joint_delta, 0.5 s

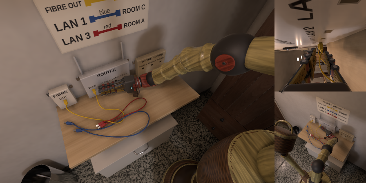R joints -31 29 76 38 109 69 -53, 531 581 69, -5 99 -10, -4 -10 -99, 25. Torso joints 330. Camera 56 468 624, 62 -9 -78, -17 -99 -1

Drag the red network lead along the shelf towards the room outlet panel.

R517368450638284392728500
